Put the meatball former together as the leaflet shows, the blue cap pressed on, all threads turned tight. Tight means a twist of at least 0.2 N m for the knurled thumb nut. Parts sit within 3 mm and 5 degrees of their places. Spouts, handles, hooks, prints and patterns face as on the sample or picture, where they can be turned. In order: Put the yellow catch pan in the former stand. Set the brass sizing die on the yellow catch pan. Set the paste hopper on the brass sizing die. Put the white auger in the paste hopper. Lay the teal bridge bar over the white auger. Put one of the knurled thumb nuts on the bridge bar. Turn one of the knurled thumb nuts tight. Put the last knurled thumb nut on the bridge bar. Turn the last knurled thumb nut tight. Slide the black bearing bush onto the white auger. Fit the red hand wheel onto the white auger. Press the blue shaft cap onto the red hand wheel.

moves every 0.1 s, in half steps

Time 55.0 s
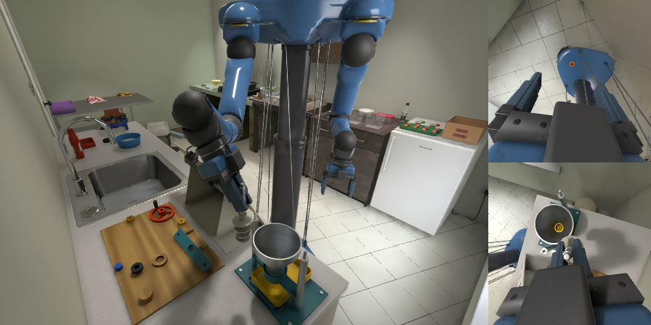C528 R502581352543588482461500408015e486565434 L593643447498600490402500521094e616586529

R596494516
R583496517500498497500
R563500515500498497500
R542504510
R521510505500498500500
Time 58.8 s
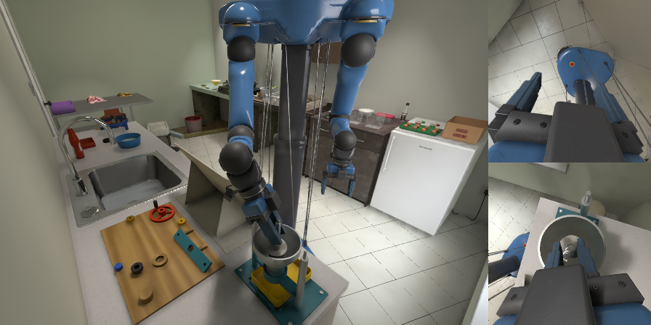C528 R520609356544588481460500408027e496578445 L593643447498599490402500521094e616586529

R485452507
R484444508
R485450507
R485464507500502500525
R480480511500508500500
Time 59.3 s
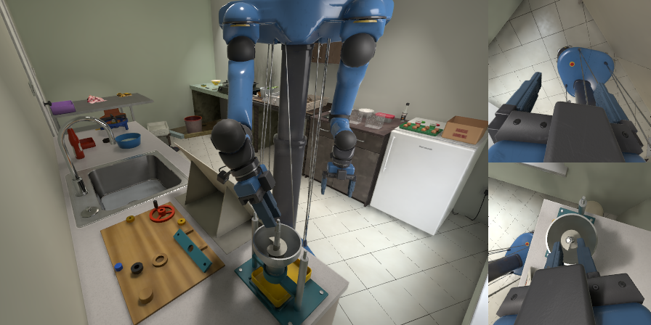C528 R516597358544588481460500408027e494576443 L593643447498599490402500521094e616586529

R472494515500516500500
R462500522502524501500
R452500530502528501500
R444500534500532500500
R440500536500534500500
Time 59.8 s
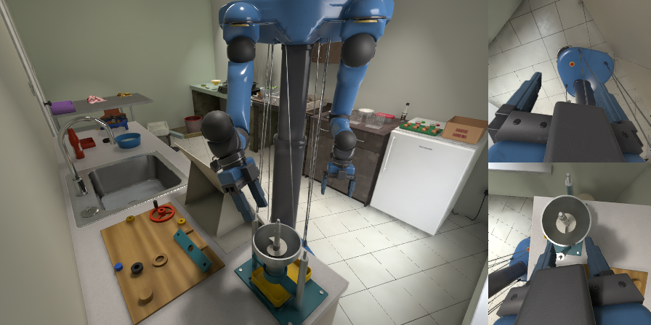C528 R505596365538588471440500420052e491583451 L593643447498600490402500521094e616586529

R440500536502534501500
R440500536502536501500
R440500536502536501500
R440500536500534500500
R440500536500534500500
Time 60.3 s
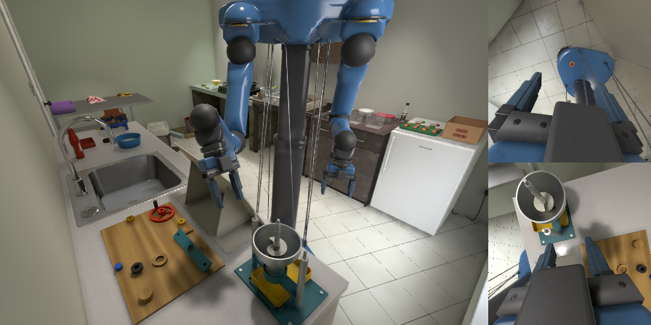C528 R488596375526588461416500445052e487589462 L593643447498600490402500521094e616586529

R439500538502536501500
R438500539502536501500
R438500539500534500500
R441500539500534500500
R441500539502536501500
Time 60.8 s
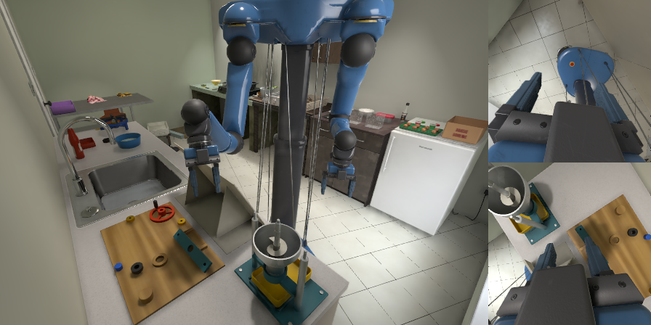C528 R471596386511588455403500476052e485593472 L593643447498599490402500521094e616586529

R440500541500536500500
R438502542500536500500
R438502542500534500500
R438500542500534500500
R437500544499536502500
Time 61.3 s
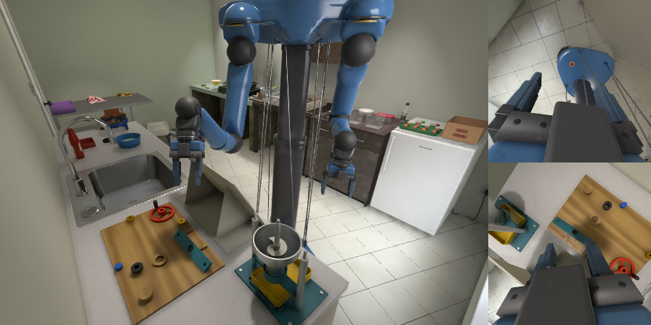C528 R454596397496588453400501510052e484596479 L593643447498599490402500521094e616586529

R439502545500536503500
R439500545502536501500
R439500545500534500500
R441500546500534500500
R441500546500536500500
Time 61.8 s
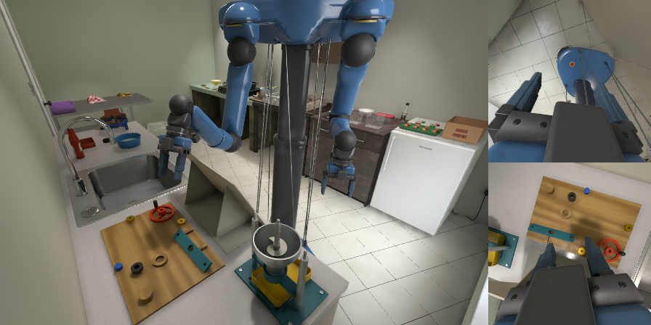C528 R437596410480588457410500543052e483597485 L593643447498599490402500521094e616586529

R441500546499536502500
R441500546499536502500
R441500546502536501500
R442500547502534501500
R441500549500534500500
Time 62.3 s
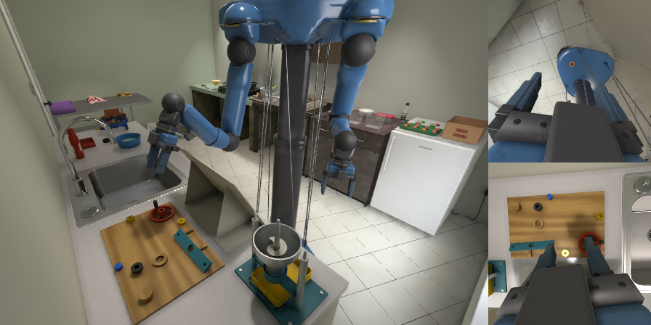C528 R420597423466588466429500570052e481597487 L593643447498599490402500521094e616586529

R443500550500536500500
R444498549500536500500
R444498549502536501500
R444500549502536501500
R447500548500536500500
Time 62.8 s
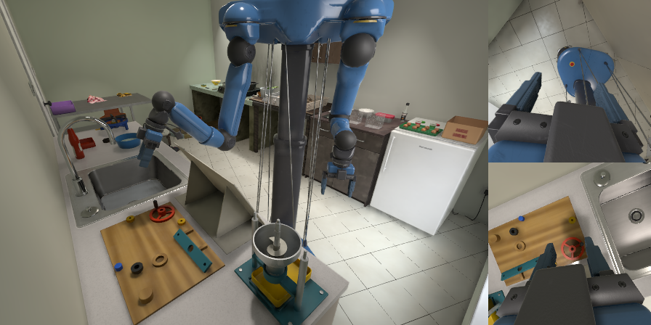C528 R404597437457588480457500590052e477596488 L593643447498599490402500521094e616586529

R447498548501536498500
R447498548501536498500
R449498548501534498500
R449496548501534498500
R451498549501536498500
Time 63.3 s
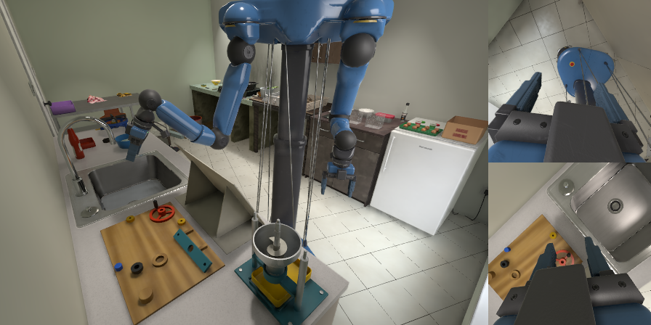C528 R390596450455589495490500599052e469594486 L593643447498599490402500521094e616586529

R451498549501536498500
R452496547500536497500
R452496547500536497500
R452498547500534497500
R455498547500534497500
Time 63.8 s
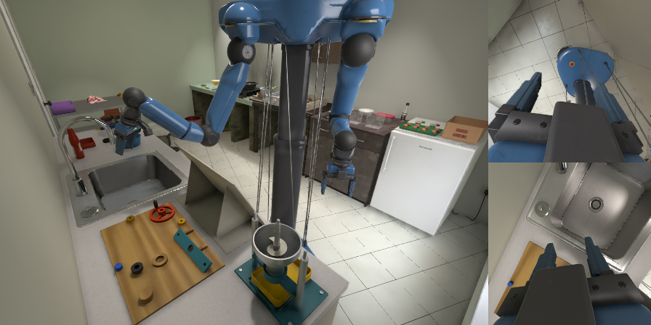C528 R376596463458590510524500597052e459590486 L593643447498599490402500521094e616586529

R455496547500536497500
R456496545500536497500
R456496545498534499500
R457496543497534498500
R464496538498530496500
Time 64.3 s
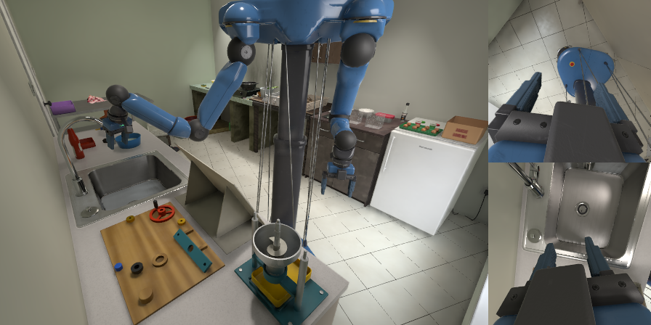C528 R364595476466592522555500584052e447583486 L593643447498599490402500521094e616586529

R471496531500524497500
R479496522498518499500
R485498514500512500500
R493498507500506500500
hold
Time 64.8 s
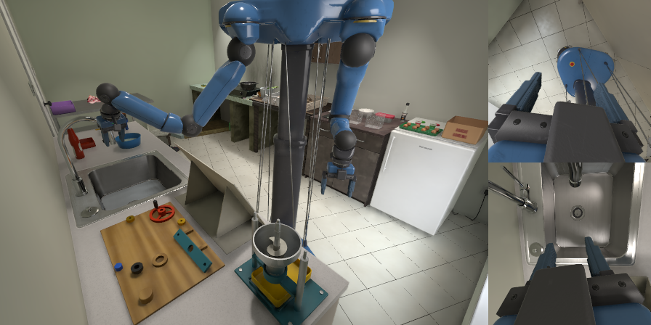C528 R358594481472592526567500574052e441579487 L593643447498599490402500521094e616586529

hold
hold
B501502502
B504509508
B508519517
B512529527
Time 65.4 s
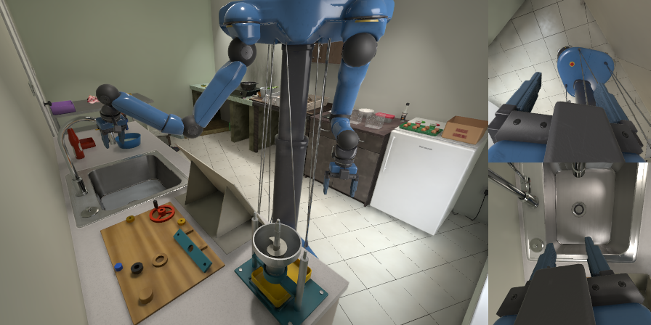C528 R361595475472593524565500576052e446579482 L596642446498599490402500518094e619586528

B516538535
B519546542
B520553547
B521557551
B523559554
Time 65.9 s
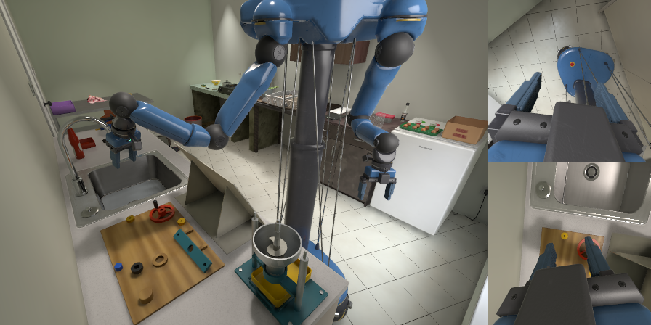C528 R396595428467592520552500586052e477579450 L632643439500600490400500502094e640586525

B523560556
B523560556
B522558553
B521555550
B519550545
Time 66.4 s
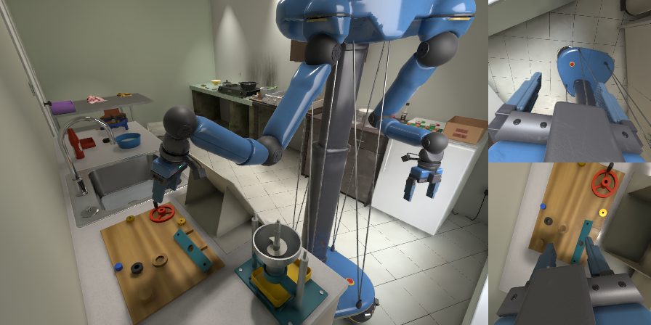C528 R448594379464592513533500594052e522579418 L677643439501600490402499481094e666586525

B517542539
B514533532
B510525524
B506516515
hold
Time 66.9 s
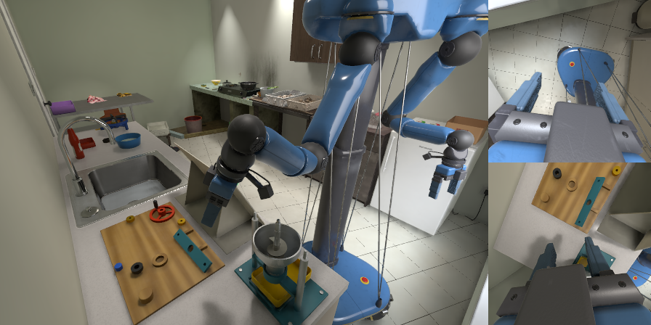C528 R480594359462592509522500597052e548579405 L700643444502600490405499470094e680586527

hold
hold
hold
hold
hold
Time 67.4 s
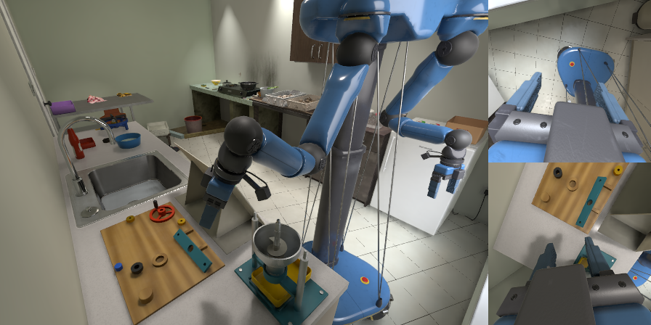C528 R477595359463593508522500598052e548579405 L699642444503599490405500470094e679586527

hold
hold
hold
hold
R494514505500506500500
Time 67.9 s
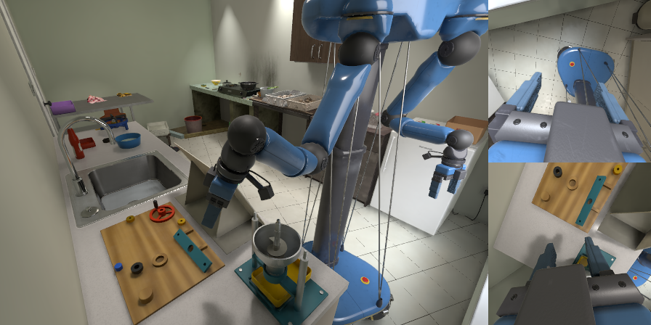C528 R479594359463592508522500598052e548579405 L700643444503599490405500470094e680586527

R494528510500512500500
R492544515500518500500
R486558522500522500500
R479574526500528500500
R474584528500530500500
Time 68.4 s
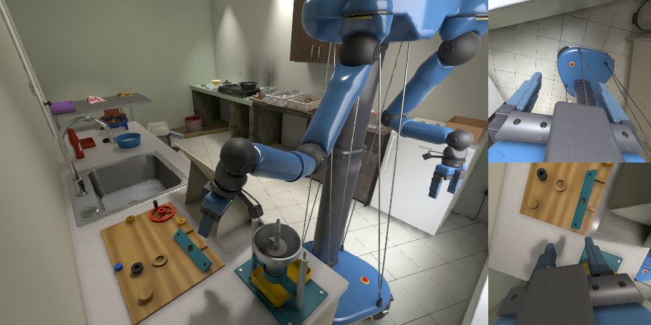C528 R475608364465592516540500592052e548581408 L700643444503600490405500470094e680586527

R470588530497530499500
R468590531497530499500
R469588533497528499500
R471584532497528499500
R476574529500526500500
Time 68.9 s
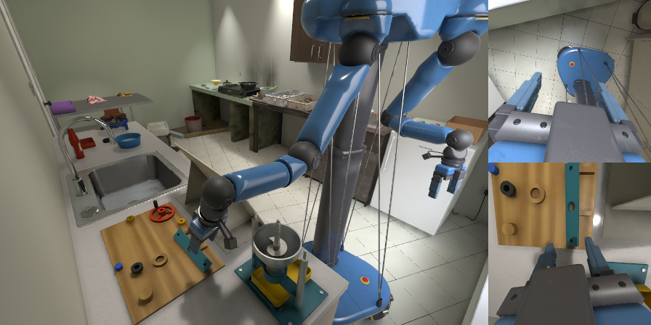C528 R466633373472593523565500576052e544580410 L699643444503599490405500470094e680586527

R480560523500522500500
R485544516498516501500
R492528511498510501500
R496514506
hold
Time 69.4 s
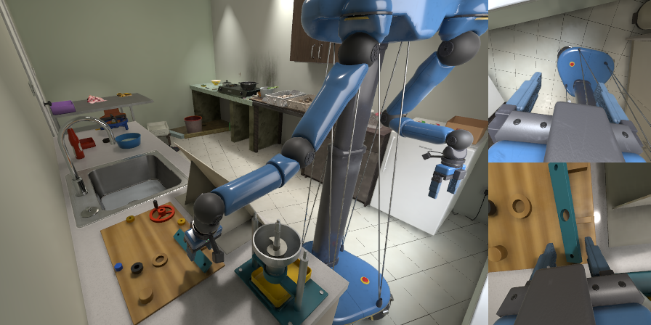C528 R463645377475593527574500567052e540576409 L699643444503599490405500470094e680586527

hold
hold
hold
hold
R507500492496500497500
R515502484492500493500
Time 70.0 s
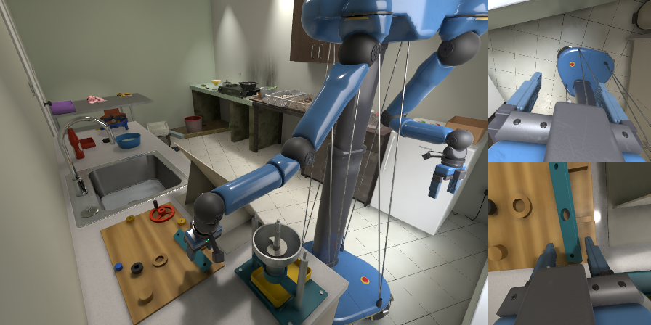C528 R463644376476594525574501567052e540576409 L699643444503599490405500470094e680586527

R516512483491500491500
R514524487491500491500
R508534494495500494500
R498538501
R495534504
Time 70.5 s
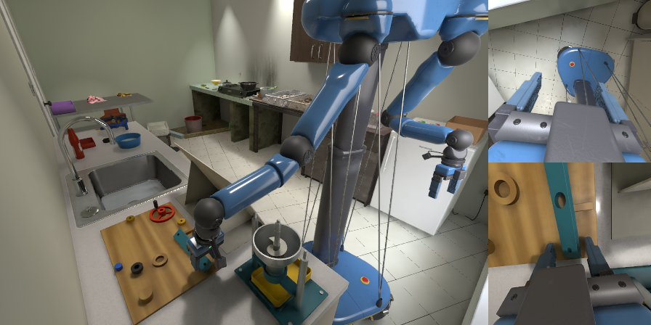C528 R466652373482596520574500567052e538574409 L700643444503599490405500470094e680586527

R497526504
R498514501
hold
hold
R502500499500500500497
R500500500500500500496
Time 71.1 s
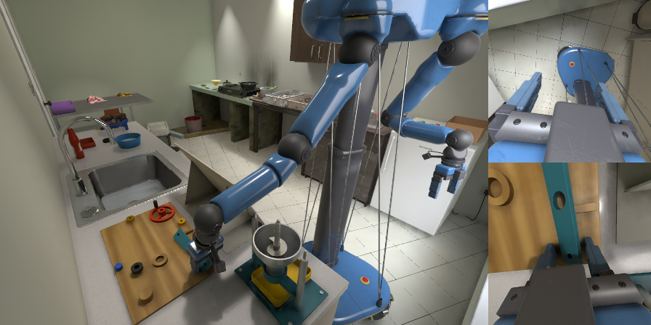C528 R466655374482596520574500567052e536573408 L700643444503599490405500470094e680586527

hold
hold
hold
R503500501500500500497
hold
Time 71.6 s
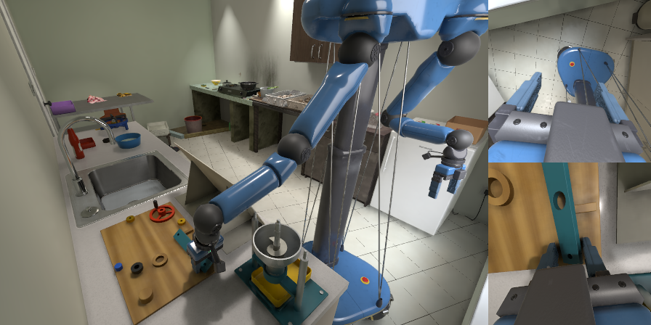C528 R465655374482596520574500567045e536573408 L700643444503599490405500470094e680586527

R500500500500500500497
hold
R500498500500500500497
hold
R500500500500500500497
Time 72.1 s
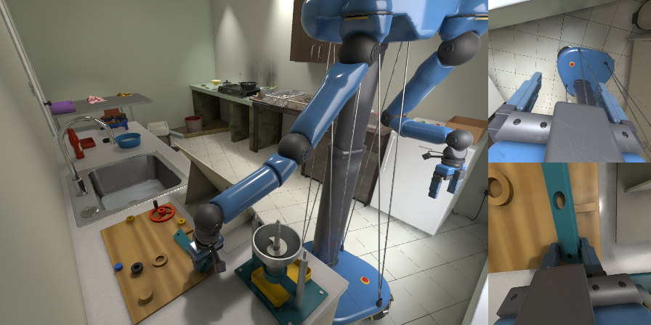C528 R466655374482596520574500567039e536573408 L699643444503599490405500470094e680586527

hold
R500500500500500500497
hold
hold
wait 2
R503500501
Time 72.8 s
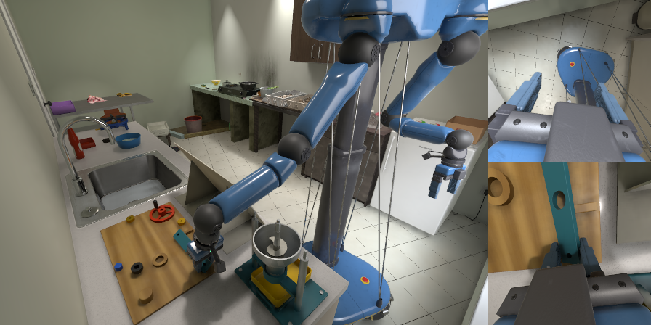C528 R465655374482596520574500567035e536573408 L700643444503599490405500470094e680586527

hold
hold
hold
B503494500
B507485500
B509481500
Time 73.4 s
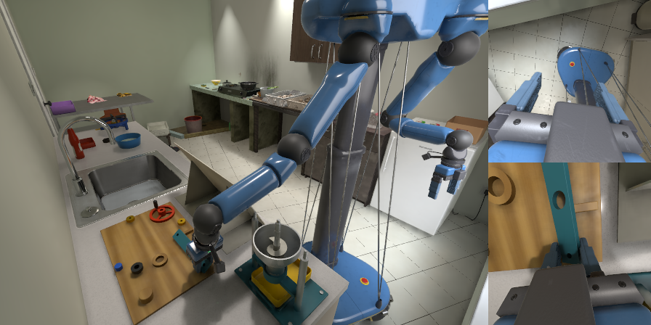C528 R464655373482596520574500567035e534573406 L698643442502599490405499470094e677586525

B506488500
hold
hold
hold
hold
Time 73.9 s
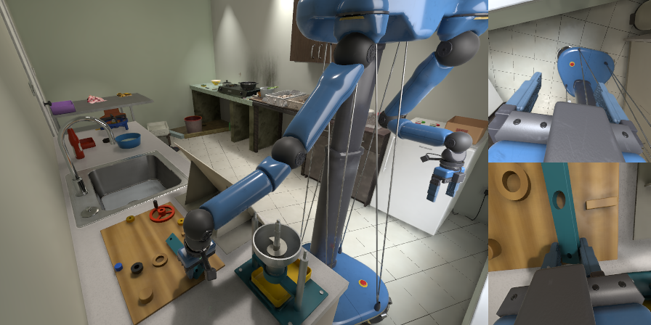C528 R461655369482596520574500567035e532573403 L695643439503600490405500470094e675586523

hold
hold
hold
hold
hold
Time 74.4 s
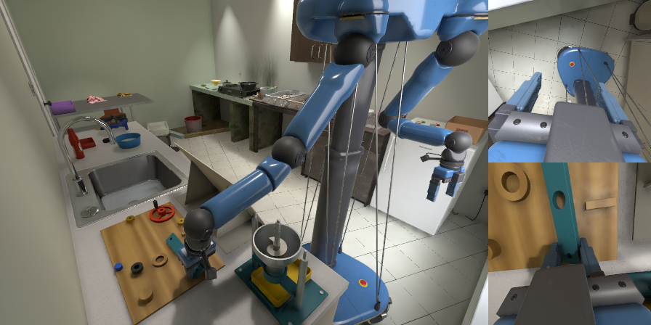C528 R460655369482596520574500567035e532573403 L694642439503600491405500470094e675586523

R504496503500500500518
hold
hold
hold
hold
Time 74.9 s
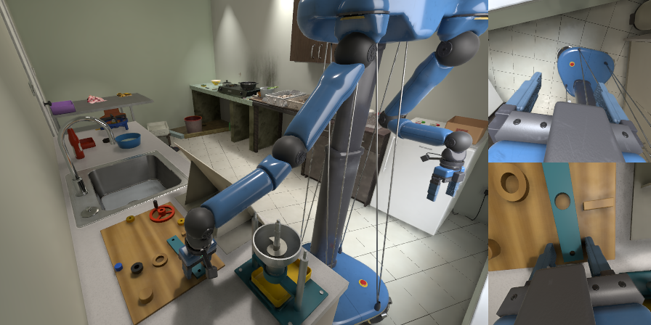C528 R461655369482596520574500567053e532573403 L695642439503599490405500470094e675586523

hold
hold
hold
hold
hold
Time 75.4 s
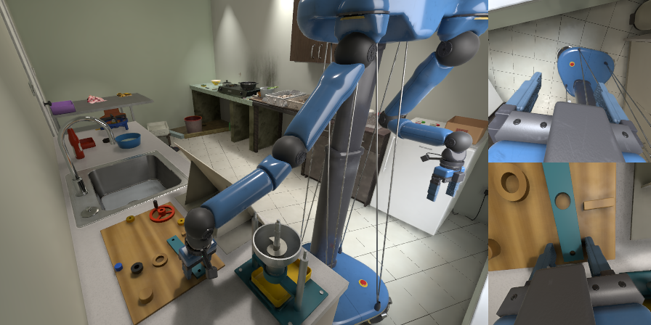C528 R461655369482596520574500567053e532573403 L695643439503599490405500470094e675586523

R497500499
R497498499
hold
hold
R497500508502500504500
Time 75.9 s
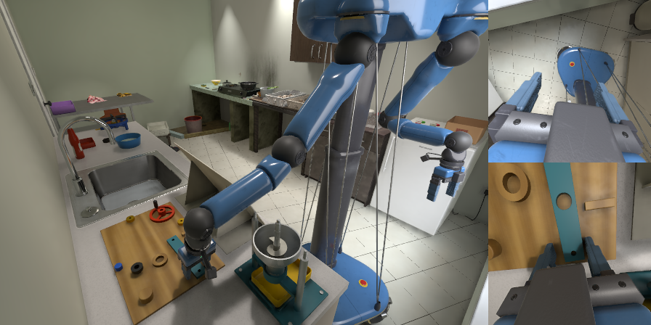C528 R460655369482596520574500567053e531572403 L695643439503599490405500470094e675586523

R492500515505500506500
R489502519507500506500
R489502519507500506500
R490500516505500506500
R493500512505500506500
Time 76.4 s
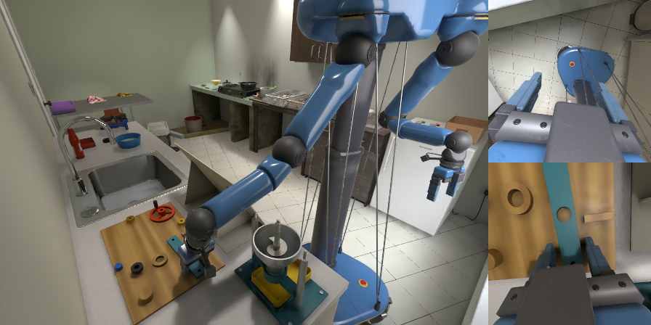C528 R458655373477594525574500567053e532573404 L695643439503599490405500470094e675586523

R495500509
hold
hold
R501500497500500500494
hold
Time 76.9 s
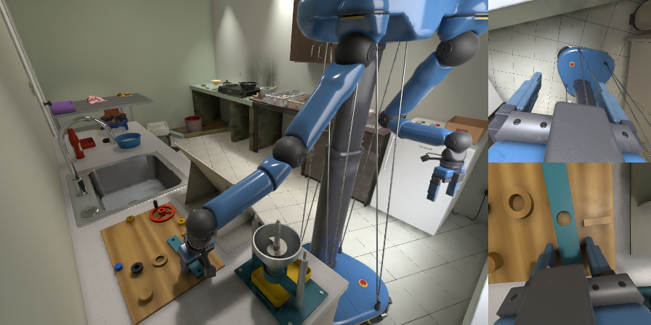C528 R457655374475593526574501567053e532574404 L695643439503599490405500470094e675586523

R500498500500500500494
hold
hold
R500500500500500500494
hold
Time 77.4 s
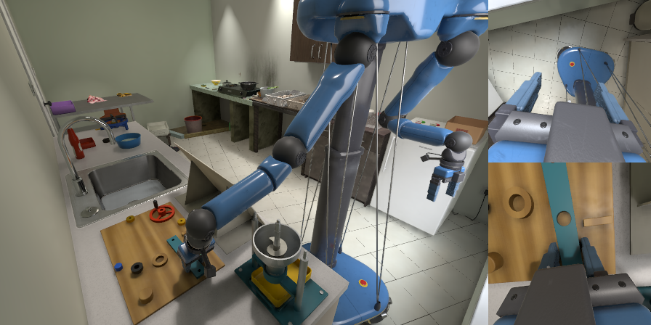C528 R457655374475593526574501567041e532574404 L695643439503599490405500470094e675586523

R500500500500500500494
hold
R500500500500500500494
hold
R500500500500500500494
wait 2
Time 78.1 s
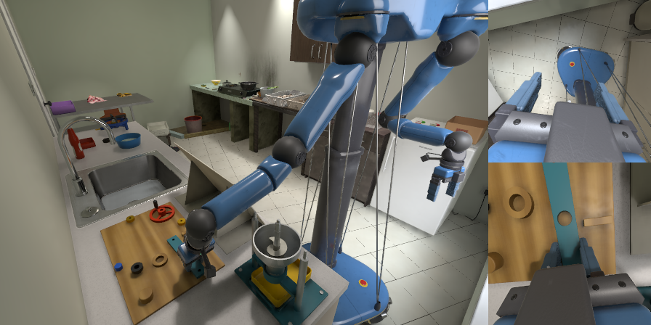C528 R457655374475593526574501567035e532573404 L695643439503599490405500470094e675586523

R500486500
R502472499500498500500
R508460489500492500500
R517454481500486500500
R526448470501478502500
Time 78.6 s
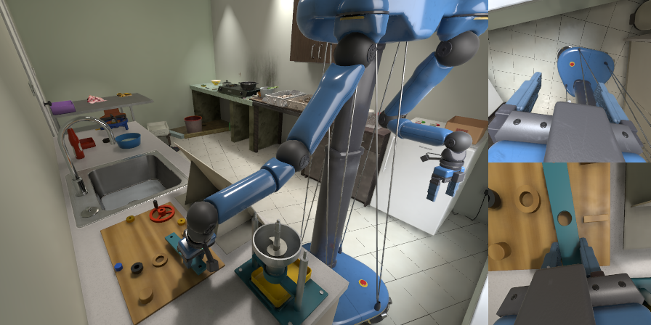C528 R459648372474594524570501571035e536578406 L695642439503599490405500470094e675586523

R532444460503472501500
R538444453502470499500
R539446451500468500500
R539450452500466500500
R541450452500466500500
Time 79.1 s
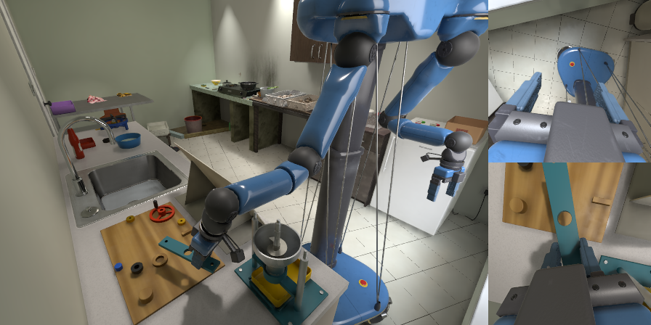C528 R469633359468593516546501589035e545583406 L695643439503600490405500470094e675586523

R541452452500466500500
R543454451500466500500
R546456452502466499500
R546456452502466499500
R546458452500466500500
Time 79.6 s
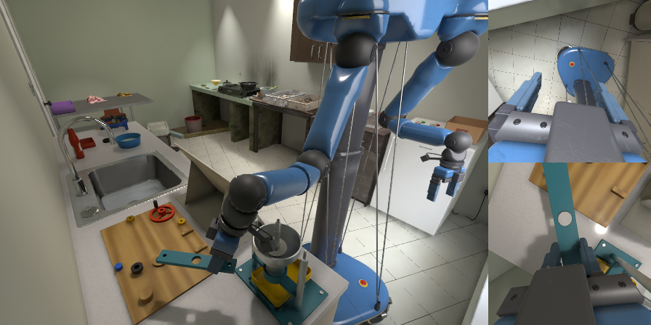C528 R481620346465594505514500599035e551584403 L695643439503600490405500470094e675586523

R550462452500466500500
R553466453500466500500
R555466452500468500500
R557470453500468500500
R561474456498466501500
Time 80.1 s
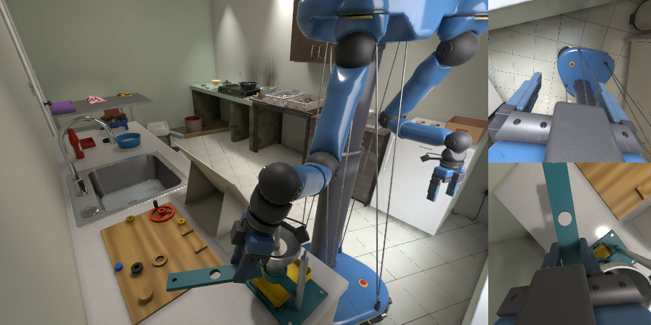C528 R496611332465594494482500598035e556584399 L695643439503599490405500470094e675586523

R564478458498466501500
R566478457500466500500
R567480459500466500500
R568480461500466500500
R571482462500466500500
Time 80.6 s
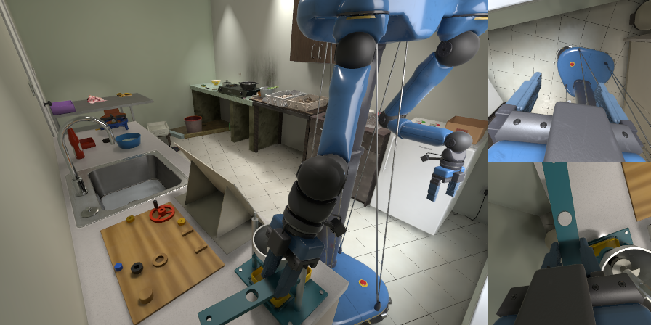C528 R515606321469594483451500587035e563585397 L695643439503600490405500470094e675586523

R570480460498466501500
R568478461498466501500
R567476464500466500500
R567474464500466500500
R567474464500466500500
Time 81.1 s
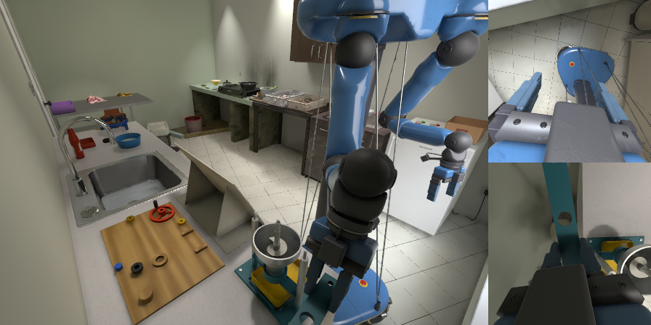C528 R534600310477593473425500566035e568583393 L695643439503600490405500470094e675586523

R567472464500466500500
R564472463498466501500
R565472465498466501500
R561470466500468500500
R554474470500472500500
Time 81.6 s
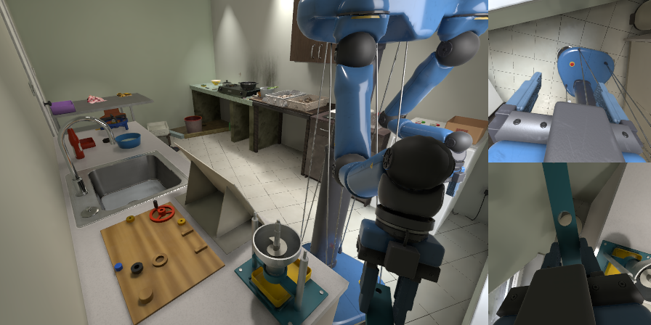C528 R552592300486593467408500538035e573579386 L695643439503600490405500470094e675586523

R545478474498476501500
R532484483498482501500
R519486489499488498500
R509492496
hold
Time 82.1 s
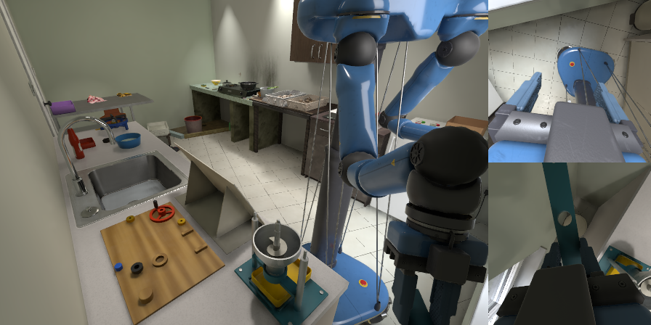C528 R560588295492593466403500524035e574576382 L695643439503600490405500470094e675586523

R501500502498500501500
hold
hold
B498499500
B495496500
